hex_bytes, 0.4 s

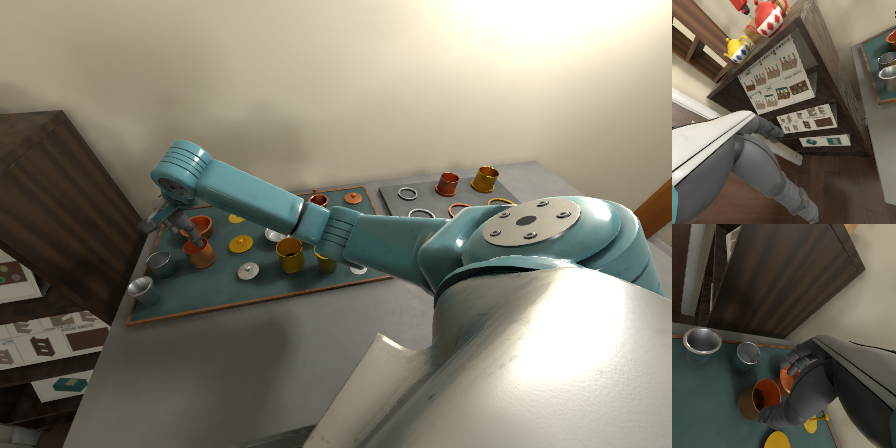R -327 423 389, 1 100 0, -83 1 55, 63, tips 15 7 124, 22 85 125, 4 86 125. L -500 314 -15, 0 100 0, 79 0 -62, 96, tips 15 12 123, 21 -106 124, 4 -106 125. Base. Head -52 45. Camera 1329, 0 71 71, 100 0 0

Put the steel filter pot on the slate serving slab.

AC69F28977F880A706562800800800800800800800800800800800800800800800000800800800800800800800800800800800800800800
